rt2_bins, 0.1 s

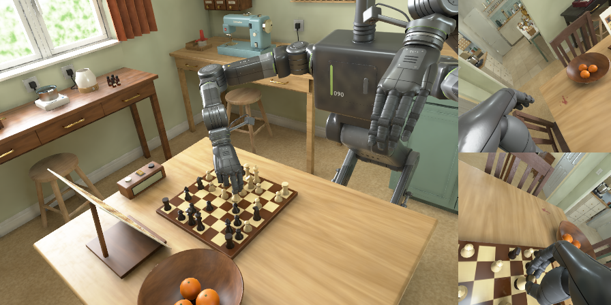R 513 -160 853, 0 0 -100, 56 83 0, 9, tips 15 34 124, 24 57 125, 6 59 125, -10 41 57, -22 42 51. L 519 261 1180, 0 0 -100, -100 0 0, 96, tips 15 12 123, 21 -106 124, 4 -106 125, -13 -107 122, -28 -104 102. Base. Camera 1093 433 1496, -59 -61 -53, -66 74 -12

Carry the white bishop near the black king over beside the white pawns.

0 112 134 127 128 128 124 255 128 128 128 128 128 128 128 128 128 128 128 128 128 128 128 128 128 128 128 128 128 0 128 128 128 128 128 128 128 128 128 128 128 128 128 128 128 128 128 128
